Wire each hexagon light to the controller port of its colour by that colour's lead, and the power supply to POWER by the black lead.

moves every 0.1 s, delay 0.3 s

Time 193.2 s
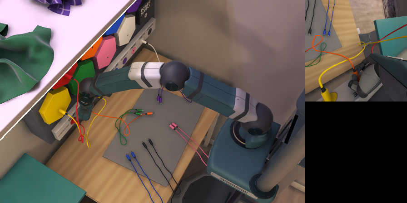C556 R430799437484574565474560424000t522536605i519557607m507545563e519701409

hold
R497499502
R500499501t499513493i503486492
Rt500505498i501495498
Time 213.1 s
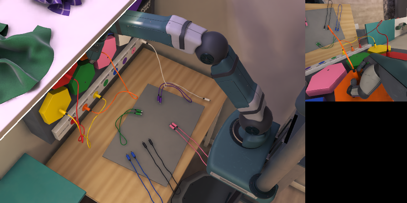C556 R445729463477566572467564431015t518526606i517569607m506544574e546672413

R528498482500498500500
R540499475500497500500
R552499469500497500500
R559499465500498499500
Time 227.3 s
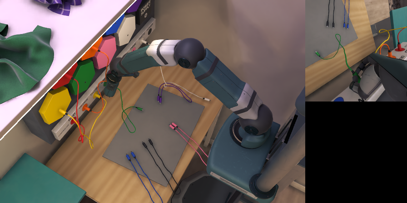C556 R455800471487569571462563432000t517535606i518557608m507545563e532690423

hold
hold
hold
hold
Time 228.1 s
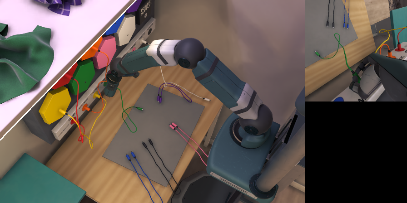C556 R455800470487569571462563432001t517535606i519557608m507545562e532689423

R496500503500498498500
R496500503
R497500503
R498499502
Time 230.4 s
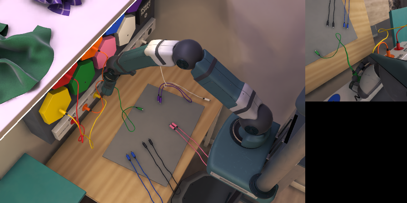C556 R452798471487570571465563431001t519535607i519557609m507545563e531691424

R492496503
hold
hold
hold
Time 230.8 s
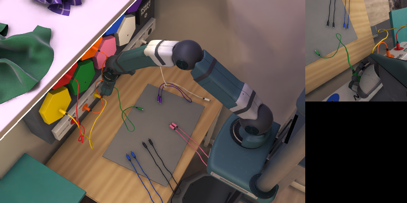C556 R452798471487570570466564431001t520535607i519557609m507545563e530692424

R496497501
hold
hold
hold
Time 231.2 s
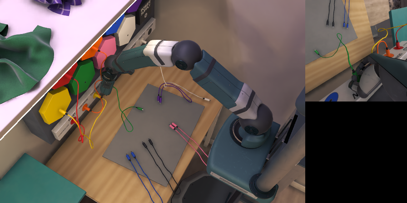C556 R451798472487570570466564431001t520535606i519557609m507545563e530693424

R498498501
R500499500
Rt499514492i502487491m500499502
Rt498502497i500499496m500498507
Rt498493500i499509499m500499507
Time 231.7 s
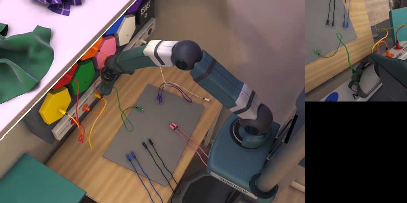C556 R451798472487570571466564431001t520535606i519557609m507545563e530693424

Rt498491501i498510500m500500506
Rt498491502i498510501m500500506
Rt499496500i499504500
hold
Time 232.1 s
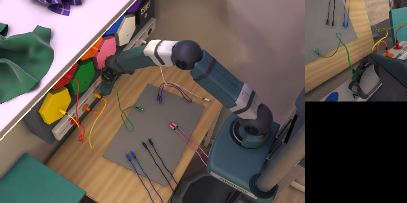C556 R451798472487570571465564431005t518532606i519561607m507543569e530692424

Rt500501499i500499500
hold
Rt500499500i500501500
R501498498
R501495495t499495500i499505500
R502490490
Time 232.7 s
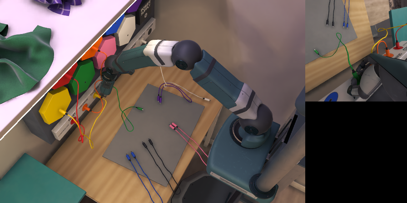C556 R450798472487570571465564431013t517527606i517567608m507543574e530692424

R505488486t499494500i499505500
R514491484500498500500t499489505i499510504
R525497482500497500500
R540500476500498500500i499508504
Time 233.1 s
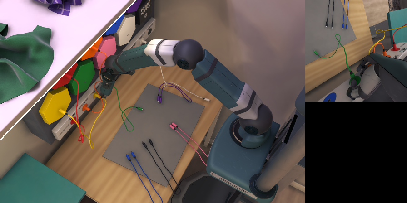C556 R451795469487570570465563431020t516522606i517572608m507543574e531690422

R552500469500498500500i499503501
R559499466500498499500i500501500
R560500465499499499500
R558505469498504501500
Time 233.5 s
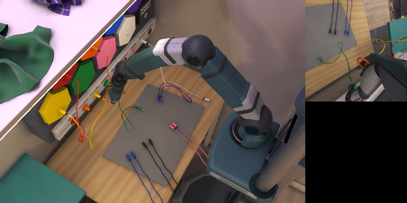C556 R461794461484569570467564430034t516513611i516581612m507543574e538681418

R554510476496512503500
R540518491494523506500
R523524506491532509500
R508527517490537510500
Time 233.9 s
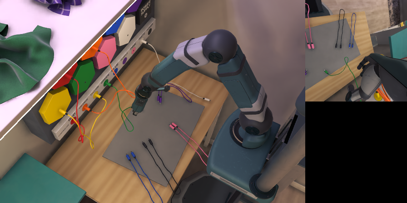C556 R490795446485570570464562430035t516512611i516582612m507543574e551668411

R500528522489538511500
R498527524489537512500
R499527524489537513500t501506495i501494495
R499527523489537514500t501512495i501488495
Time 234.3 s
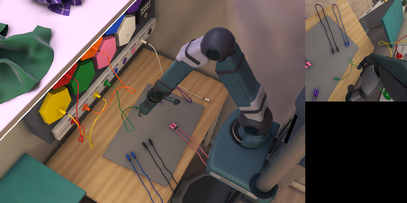C556 R499805449507578562427547449035t516512611i516582612m507543574e550669414

R499527523489536515500t501511496i501489497
R499527523489535515500t500505499i500498499
R499527523489535515500t500506498i501494498m500500498
R500527523489535516500t500499500i500497500m499500500
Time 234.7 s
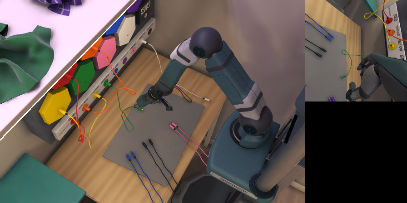C556 R499818458520590540403525492024t516520607i516573608m507543574e543678424

R500527523489534517500t500499500
R500527523489533518500t500499500i500499500m500500501
R500528523488533518500t501509498i502492497m500500498
R500528522488532519500t501503500i500499500m500500501
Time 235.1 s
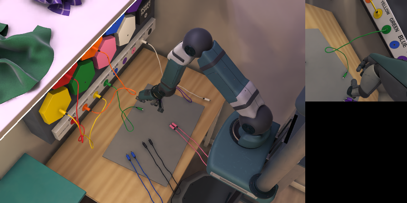C556 R498830467512598514409505540016t517524606i517568607m506543573e539689435

R501528523488531520500t501505499i501495499m500500499
R501527523489530520500t500498501i499504502m500500501
R500529522488529520500
R500532520489526519500
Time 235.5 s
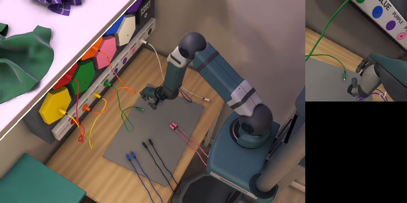C556 R497842475487599496438495578010t517528606i518564606m506543573e537703445

R501535517491521517500
R501534510495513510500t500499500
R501529504
R501517501
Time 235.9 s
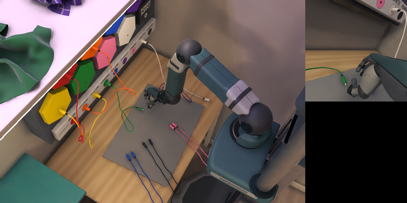C556 R495855484457590491476498597013t517527606i517567608m506543574e536720453

R501506500
hold
R501500500500500500500
R499500500
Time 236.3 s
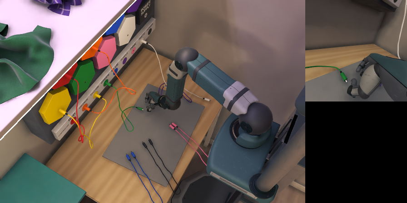C556 R495865486451587491483500599014t517526606i517567608m506543574e536733455

R491502499500498500500
R482504497500497500500
R477507496500496500500
R477510497500496500500
R485512498
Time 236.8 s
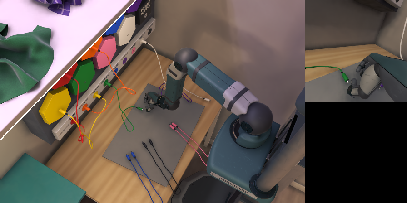C556 R493865485451587491481500598014t517526606i517567608m506543574e535734455

R494513499
R499511500
R500509500
R500505500
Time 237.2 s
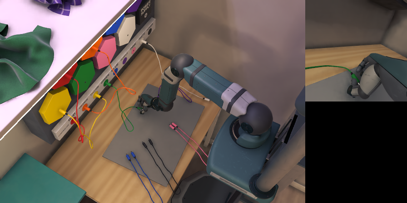C556 R485869484452587488477500597014t517526606i517567608m506543574e532739452

hold
hold
hold
Rt500500501
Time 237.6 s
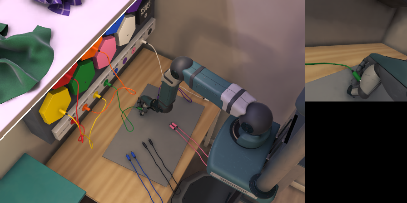C556 R485873484451587488477500597014t517526606i517567608m506543574e532742451

Rt500505500i500495500
hold
hold
Ri501495500
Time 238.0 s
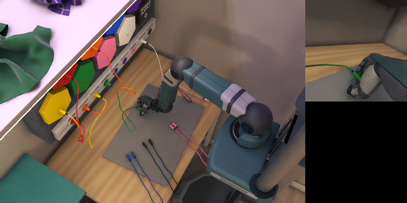C556 R485873484451587489477500597014t517526606i517567608m506543574e532742451

hold
Rt500499500i501495500
Rt499497500i500495500
Ri500495500
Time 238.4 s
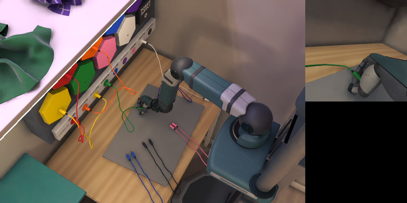C556 R485873484451587489477500597006t518531606i518562608m506543574e532742451

Rt500502500i500499499
Rt501506499i501497498m500500498
Rt501509497i501495496m500500497
Rm500500497
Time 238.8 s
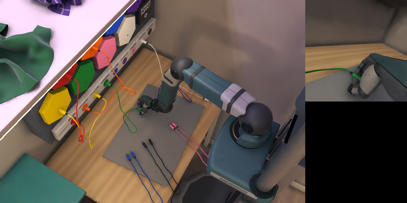C556 R485873484451587489477500597006t517529606i519557608m506543574e532742451

Rt500507498i501493497m500500497
Rt500507498m500500497
Ri502492496m500500497
Rt500506497m500500497
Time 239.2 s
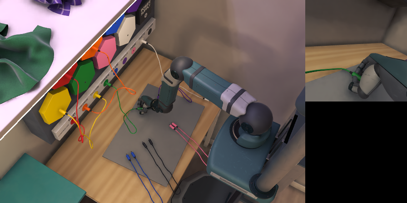C556 R485873484451587488477500597002t519533605i519557607m506543571e532742451

Rm500500497
R500500500501498498500t500502499i500496498m500500497
R499500500503493493500t500499500i499498499
R499499500505486487500i499499499m500501499
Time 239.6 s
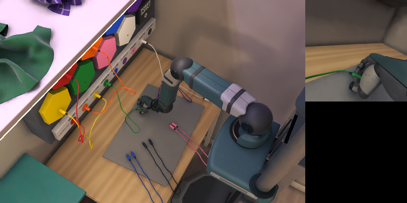C556 R485873484451587488477500597001t518534605i520557607m506544567e532742451

R499499500508479481500m500501501
R499499500510474478500m500500502
R499499500512471479500m500500503
R498499500514469481500
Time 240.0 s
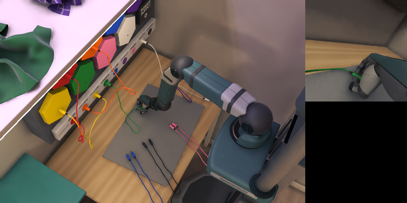C556 R485873484466593488463499593002t518533606i518557607m506544564e532740451

R498499500516468483500
R499500500518468486500
R499500499520469488500
R499500499522470490500
